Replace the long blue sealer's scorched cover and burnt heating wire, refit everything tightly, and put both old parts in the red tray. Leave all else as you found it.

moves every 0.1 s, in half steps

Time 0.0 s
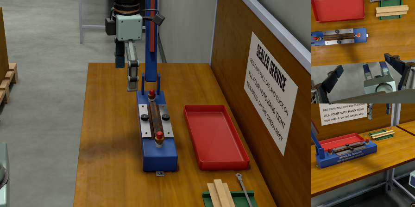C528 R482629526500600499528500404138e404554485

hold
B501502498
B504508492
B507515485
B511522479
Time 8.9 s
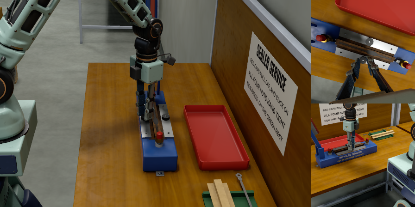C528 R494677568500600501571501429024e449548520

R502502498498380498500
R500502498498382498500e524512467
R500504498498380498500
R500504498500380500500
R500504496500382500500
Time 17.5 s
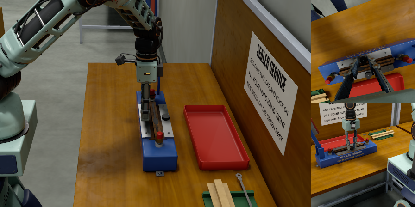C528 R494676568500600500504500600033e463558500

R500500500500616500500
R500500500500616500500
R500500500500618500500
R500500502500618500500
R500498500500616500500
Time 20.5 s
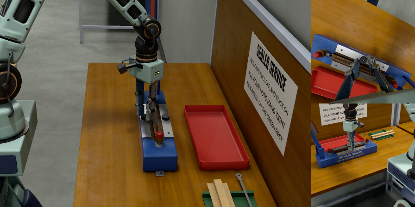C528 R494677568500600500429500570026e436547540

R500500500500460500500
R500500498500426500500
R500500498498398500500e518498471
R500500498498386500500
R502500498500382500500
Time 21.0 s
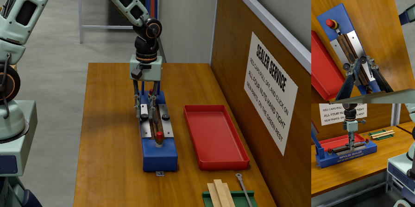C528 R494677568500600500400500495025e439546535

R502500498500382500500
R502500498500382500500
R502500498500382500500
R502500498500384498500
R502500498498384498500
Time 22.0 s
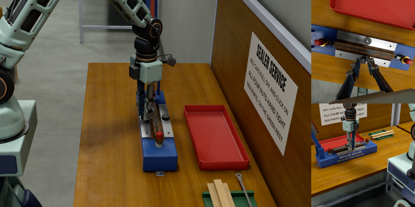C528 R494677568500600500563500422025e448548522

R502500500498382500500e522510469
R502500500498382498500
R502500500500384498500
R502500500500384498500
R500500500500382498500
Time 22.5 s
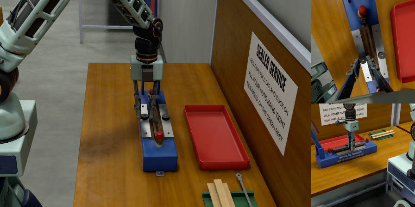C528 R494676568500600500598500522025e454550513

R500500500500384500500
R500500500500382500500
R500500500500384500500e528520464
R500500500500386500500
R500500500500382500500
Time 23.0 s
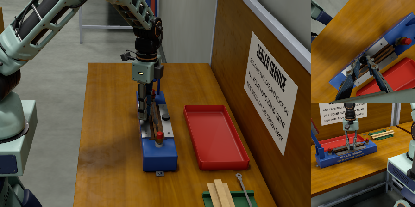C528 R494676568500600500525500597025e460555505

R500500500500384500500
R498500500500392500500
R500500500500434500500
hold
R500500498500496500500
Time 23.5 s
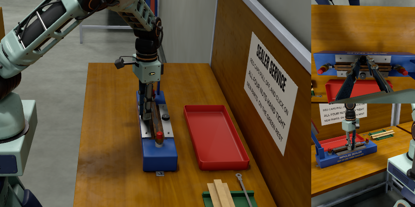C528 R494676568500600501462500593025e465560498

hold
hold
R500500500500520500510
R500498500500544500508
R500498500500574500500e485484519
R498500500500602500500
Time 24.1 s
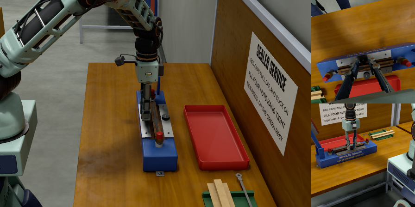C528 R494676568500600500493500600033e463558501

R500500500500614500500
R500500500500616500500
R500500500500616500500
R500500500500618500500
R500498500500616500500
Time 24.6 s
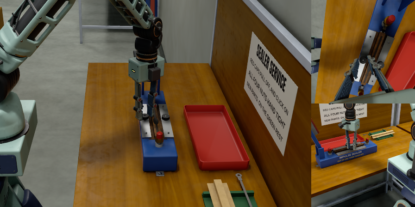C528 R494676568500600500585500552033e456552510

R500498502502618500500
R500500500500616500500
R500500500500616500500
R500500500500616500500
R500500500500618500500
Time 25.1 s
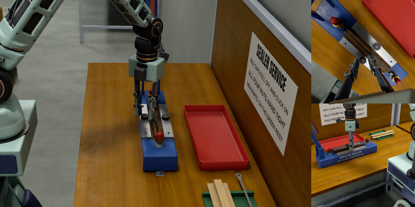C528 R494676568500600500585500447033e450548519

R500500500500616500500
R500500500500618500500e485494521
R500500500500618500500
R500502500500616500500
R500500500500616500500
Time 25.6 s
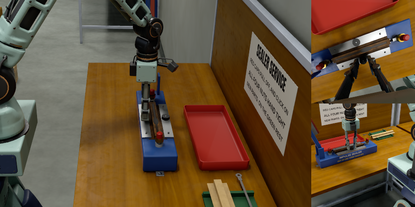C528 R494677568500600500491500400033e445547526

R500500500502616500500
R500500500502616498500
R500500500500616500500
R500500500500616500500
R500500500500618500500
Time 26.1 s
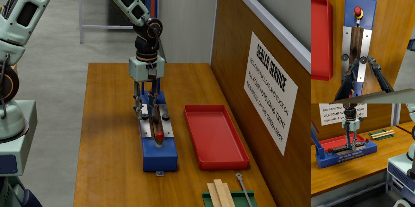C528 R495677568500600500407500463033e441546533

R498500500500618500500
R500500500500616500500
R500502500502616500500
R500502500502610500500
R500500500500568500500
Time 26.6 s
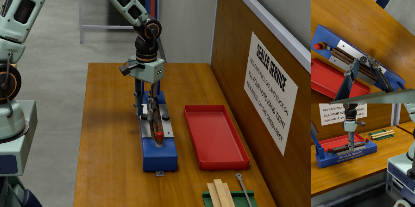C528 R494677568500600500424500565033e436547539

R500500500500522500500
hold
R500500500500500500500
hold
R500500500
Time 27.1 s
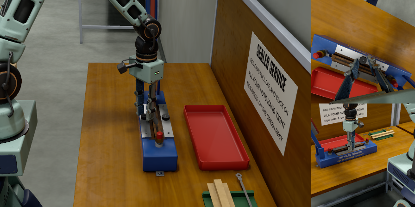C528 R494677568500600500431500572033e436547540

R500500498500496500467
R500500500500480500500
R500500500500460500500
R502500500500426500500e513498477
R502500500498398500500
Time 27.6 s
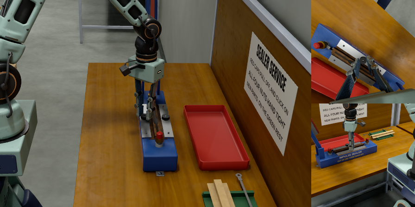C528 R494677568500600500411500546024e437547538

R502500500498386500500
R502500500500382500500
R502498500500384500500
R502498500500384500500
R502498500500382500500
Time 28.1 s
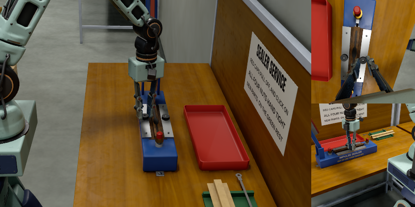C528 R494677568500600500418500443024e441546531

R502498500500384500500
R502498500500384500500
R502498500500384500500e520502469
R502498500500382500500
R502498500500384498500
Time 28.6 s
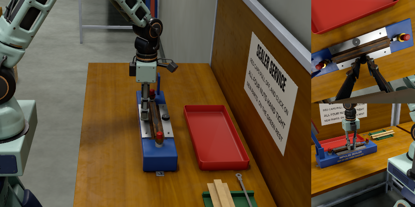C528 R494677568500600500513500401024e446547524

R502498500498382498500
R502498500498384500500
R502498500498384500500
R502498500500384498500
R502498500500384498500
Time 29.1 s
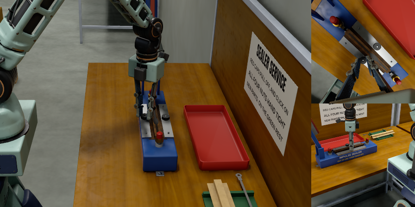C528 R494676568500600500595500468024e451549517

R502498500500384498500e522512467
R502498500500384500500
R502498500500384500500
R500498500500384500500
R500498500500384500500
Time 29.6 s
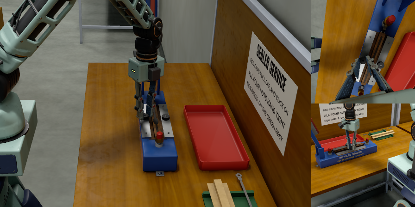C528 R494676568500600500572500570024e458553508

R500498500500384500500
R500498500500384500500
R500498500500384500500e530530462
R500498500500392500500
R500498500500432500500
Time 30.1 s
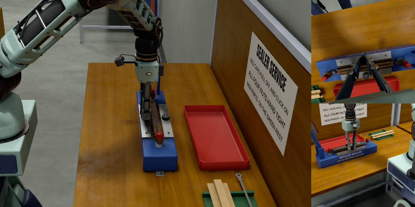C528 R494676568500600500472500596024e465560499

hold
hold
hold
R500498500500520500510
R500498500500542500509
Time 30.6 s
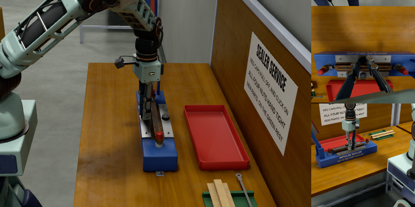C528 R494676568500600501468499595025e465560498

R500498500500570500500
R500500500500596500500
R500500500500608500500
R498500500500612500500
R498500500500610500500
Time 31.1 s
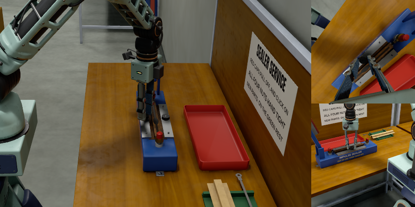C528 R494676568500600500552500585033e459554506

R500500500500608500500
R500500500500608500500
R500500500500610500500
R500500498500610500500
R500500500500608500500e481492523
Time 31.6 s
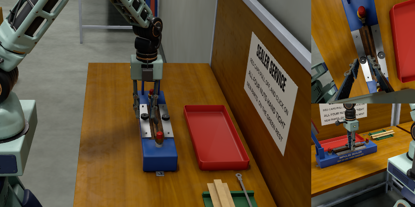C528 R494676568500600500600500500033e452549515

R500500500500610500500
R500500500500610500500
R500500500500612500500
R500500500500608500500
R500500500502610500500
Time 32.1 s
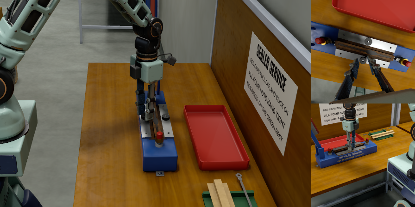C528 R494676568500600500550500413033e448548522

R500500500502600500500
R500500500500562500500
R500500500500524500500
R500500500
hold
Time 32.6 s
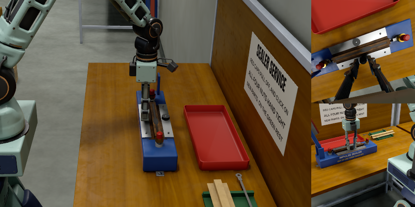C528 R494676568500600501503501400033e445547525

R500500500500496500467
R500500500498480500500
R500500500498460500500
R500500500500430500500
R500500500500404500500
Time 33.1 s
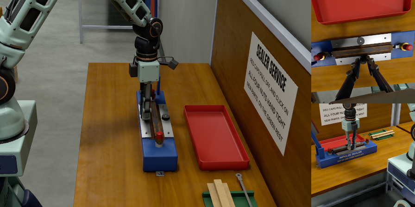C528 R494676568500600500533500406024e447547523

R500500500500390500500
R500500500500388500500e522508469
R500500500500390500500
R500500500500390500500
R500500500500390500500
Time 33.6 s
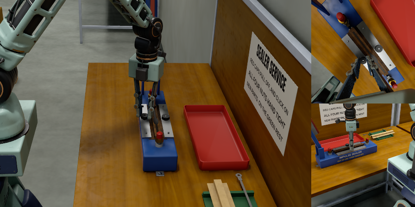C528 R494676568500600500598500480024e452549516

R500498500500390500500
R502498500498390498500
R502498500500390498500
R502498500500388500500e526518462
R500498498500390500500
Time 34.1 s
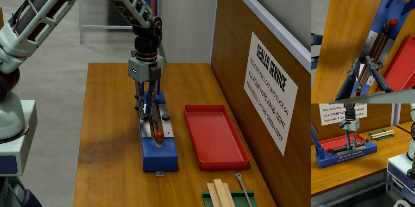C528 R494676568500600500566500575024e458553508

R500498500500392500500
R500498500500390500500
R500500500500392500500
R500500500500398500500
R500500500500436500500
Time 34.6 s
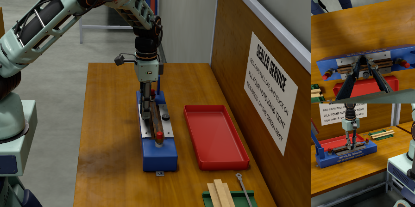C528 R494675568500600500472500596024e464559499

hold
hold
hold
R500490500500504500500
R498480502500512500500
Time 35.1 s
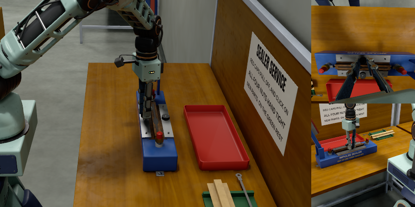C528 R494674568500600500463500593024e464560498

R491480511500538500500
R479488521500566500500
R468502532500586500500e480480543
R458516540500596500500
R453524547500602500500
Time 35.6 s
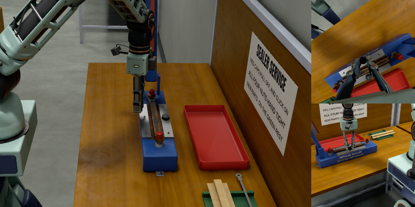C528 R488673575500600500525500597024e459554507

R453524551500606500500
R453524549502606500500
R453524547502604500500
R454522545500598500500
R458522542500594500500
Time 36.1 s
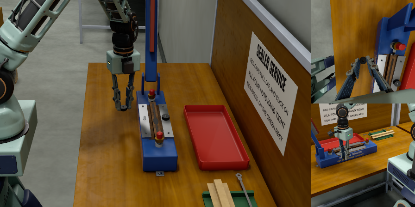C528 R474680588500600500594500533024e452552526

R462520540502586500500
R462518536502580500500
R464518534502576500500
R470518532500570500500
R474516528500564500500
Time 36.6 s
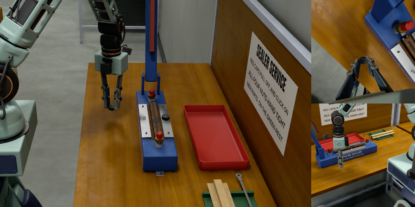C528 R465686597500600500592500460024e446552539

R475518525502562500500
R479520521502556500500
R485520515500550500500
R492520508500542500500
R498520502502532500500
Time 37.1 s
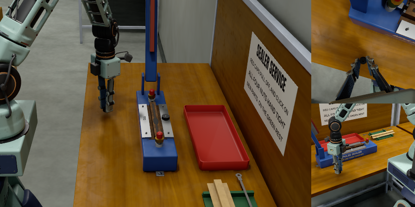C528 R460691602500600500561500421024e442554548

R500518500502520500500
R500514500500512500500
R500508500
hold
hold
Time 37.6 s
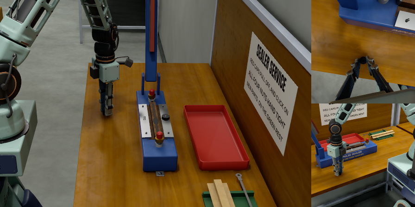C528 R460694602500600500552500415024e442555550

R500500500500500500510
hold
hold
hold
R500490500500504500500
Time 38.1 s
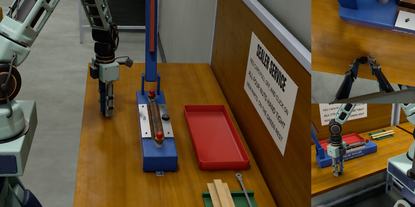C528 R460694602500600500552500415034e442555550

R500472500500510500500
R504452496500530500500
R510440493500562500500
R527444482500586502500
R550458467500602502500
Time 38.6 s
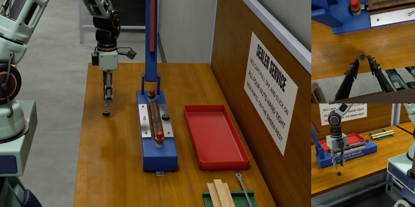C528 R463682600500600500511500401034e436549545

R570472456500608500500
R577478451500608500500
R579482447500608500500
R581482447500610500500e511500487
R577482449500606500500
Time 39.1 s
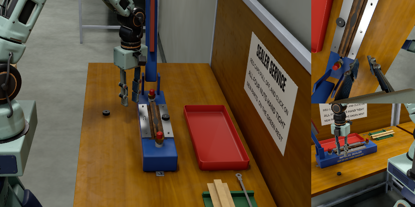C528 R483675587500600500420500440034e436547541

R575482452500602500500
R568484456500592500500
R564486458500588498500
R558488463500580498500
R554488465500574500500
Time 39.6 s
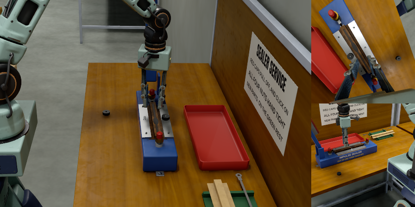C528 R502671575500600501403500523034e439549541

R546494469500570500500
R543502474498568498500
R529512482498560500500
R514524491500544500500
R504528498500526498500
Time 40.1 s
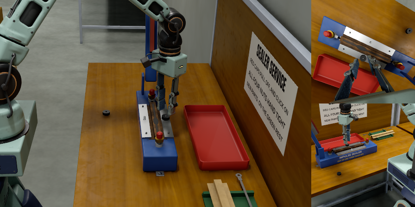C528 R511673569499600500431500573034e443553544

R500526500500512498500
R500518502
R500508500
hold
hold
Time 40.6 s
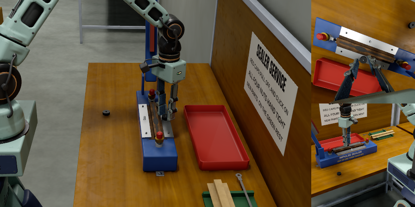C528 R511677569500600500435500576034e444554546

R500500500500500500466
hold
hold
hold
hold
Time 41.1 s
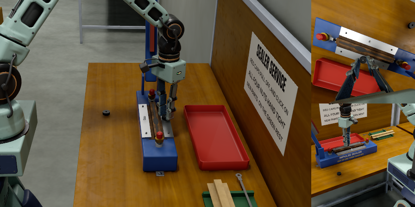C528 R511677569500600500435500576024e444554546

hold
R500502500500490500500
R500506500500472500500
R500506500500442500500
R500506498498410500500
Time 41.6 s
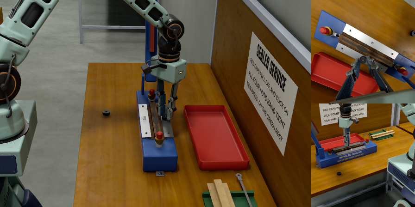C528 R511677569500600500420500560024e445554544

R500506498498388500500
R502506498500382500500
R502506498500382500500
R502506498498382500500
R502506498500382500500
